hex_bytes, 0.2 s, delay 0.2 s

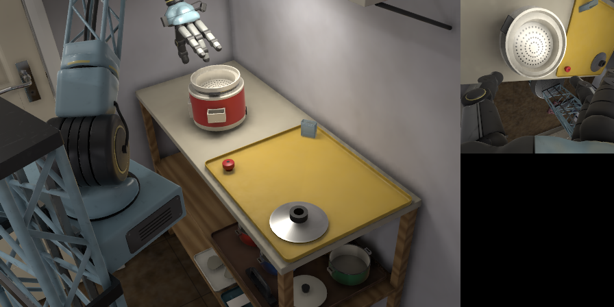R -177 699 1508, 24 93 -29, 51 -37 -78, 136, tips 0 -81 176, 30 125 157, 0 78 178, -30 125 157. Camera 949, -5 59 81, 100 8 0

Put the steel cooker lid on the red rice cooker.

7A79AA87781479A99647E8008328028008008008007A1800800800800
